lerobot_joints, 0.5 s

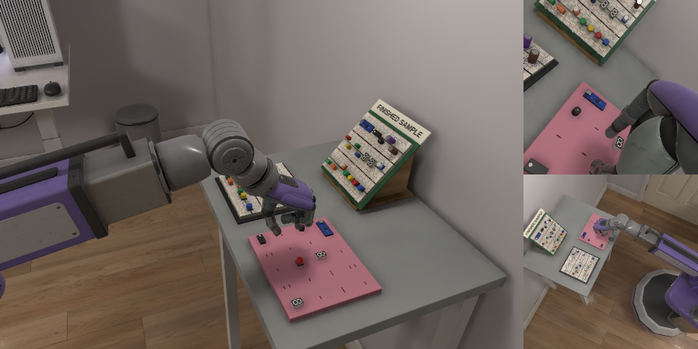R joints -15 100 75 2 -63 -2, 680 192 872, 0 0 -100, 96 29 0, 11, tips 15 26 122, 15 69 123, 6 36 87, -8 31 78, -18 32 70. Torso joints 480. Camera 597 -387 1379, 5 83 -56, 100 -7 -1
{"j1.pos": -15.2, "j2.pos": 99.7, "j3.pos": 75.1, "j4.pos": 1.5, "j5.pos": -62.7, "j6.pos": -2.0, "grip.pos": 12, "thumb_x.pos": 14.8, "thumb_y.pos": 26.2, "thumb_z.pos": 122.3, "index_x.pos": 14.9, "index_y.pos": 68.6, "index_z.pos": 122.9, "middle_x.pos": 5.8, "middle_y.pos": 35.8, "middle_z.pos": 86.7, "ring_x.pos": -8.4, "ring_y.pos": 31.3, "ring_z.pos": 77.9, "little_x.pos": -18.3, "little_y.pos": 32.5, "little_z.pos": 69.8, "t1.pos": 480.0}

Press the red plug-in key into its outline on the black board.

{"j1.pos": -11.0, "j2.pos": 96.8, "j3.pos": 79.8, "j4.pos": 4.1, "j5.pos": -59.9, "j6.pos": -6.8, "grip.pos": 12, "thumb_x.pos": 14.9, "thumb_y.pos": 26.2, "thumb_z.pos": 122.3, "index_x.pos": 14.8, "index_y.pos": 69.2, "index_z.pos": 123.1, "middle_x.pos": 5.8, "middle_y.pos": 35.9, "middle_z.pos": 86.9, "ring_x.pos": -8.4, "ring_y.pos": 31.0, "ring_z.pos": 77.3, "little_x.pos": -18.1, "little_y.pos": 32.7, "little_z.pos": 70.3, "t1.pos": 480.0}
